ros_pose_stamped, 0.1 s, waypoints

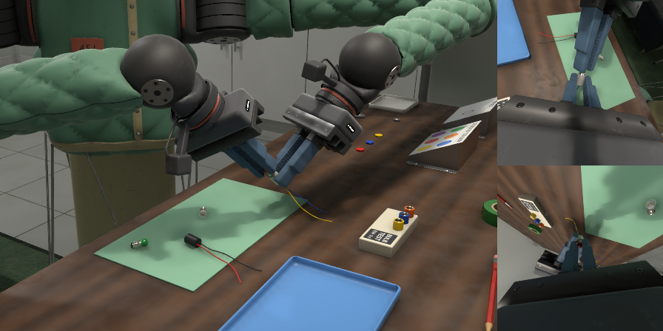R 665 227 88, -23 67 -71, -51 -70 -50, 10. L 656 254 69, 24 -67 -71, -94 -33 0, 13. Camera 1432 71 400, -91 16 -37, 17 99 1
right_pose: {position: {x: 0.6653, y: 0.2266, z: 0.0879}, orientation: {x: -0.900, y: 0.210, z: 0.205, w: 0.324}}
right_gripper: {position: 0.0096}
left_pose: {position: {x: 0.6561, y: 0.2537, z: 0.0686}, orientation: {x: 0.755, y: -0.533, z: 0.313, w: 0.221}}
left_gripper: {position: 0.0130}

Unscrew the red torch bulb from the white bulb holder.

right_pose: {position: {x: 0.6660, y: 0.2257, z: 0.0881}, orientation: {x: -0.916, y: -0.114, z: 0.082, w: 0.376}}
right_gripper: {position: 0.0077}
left_pose: {position: {x: 0.6555, y: 0.2544, z: 0.0691}, orientation: {x: 0.753, y: -0.536, z: 0.312, w: 0.220}}
left_gripper: {position: 0.0003}
